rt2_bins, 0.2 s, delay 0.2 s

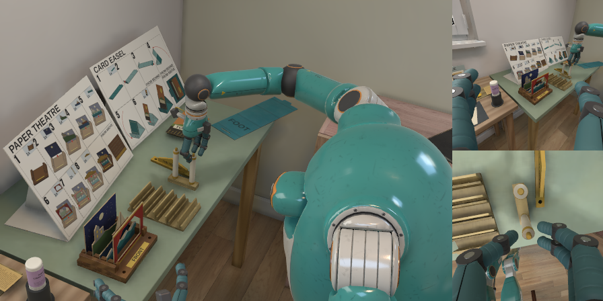R 460 -335 885, 3 -11 -99, -29 -95 10, 25, tips 0 -21 145, 12 21 147, -12 21 147. L 379 292 1052, 62 -78 -8, -78 -62 -4, 126, tips 0 75 145, 12 -74 147, -12 -74 147. Base. Camera 147 896 1790, 14 -81 -57, -97 -23 9

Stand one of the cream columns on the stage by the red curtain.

0 128 128 125 128 128 128 223 128 127 128 128 128 128 128 128 128 128 128 128 128 128 128 0 128 128 128 128 128 128 128 128 128 128 128 128
